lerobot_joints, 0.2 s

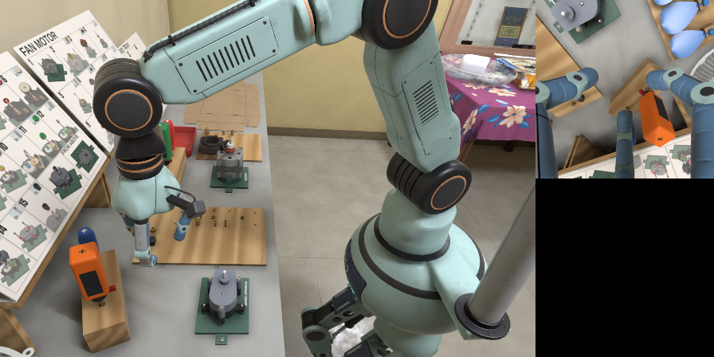R joints -17 20 86 -2 66 -11, 490 149 250, -1 0 -100, 87 49 -1, 52, tips 0 -38 146, 28 16 146, -28 16 145. Torso joints 276. Base. Camera 357 527 671, -9 -80 -60, -100 5 8
{"j1.pos": -17.2, "j2.pos": 20.1, "j3.pos": 86.4, "j4.pos": -2.4, "j5.pos": 66.4, "j6.pos": -11.4, "grip.pos": 36, "thumb_x.pos": 0.0, "thumb_y.pos": -37.6, "thumb_z.pos": 145.8, "index_x.pos": 27.6, "index_y.pos": 16.2, "index_z.pos": 145.6, "middle_x.pos": -27.8, "middle_y.pos": 15.9, "middle_z.pos": 145.4, "t1.pos": 276.3, "forward.pos": 0.0, "left.pos": 0.0, "turn_left.pos": 0.0}

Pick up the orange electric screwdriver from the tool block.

{"j1.pos": -16.3, "j2.pos": 24.1, "j3.pos": 79.8, "j4.pos": -2.6, "j5.pos": 68.8, "j6.pos": -7.3, "grip.pos": 44, "thumb_x.pos": 0.0, "thumb_y.pos": -39.4, "thumb_z.pos": 146.4, "index_x.pos": 34.2, "index_y.pos": 19.2, "index_z.pos": 146.8, "middle_x.pos": -34.1, "middle_y.pos": 19.7, "middle_z.pos": 146.6, "t1.pos": 276.3, "forward.pos": -0.1, "left.pos": 0.0, "turn_left.pos": 0.0}
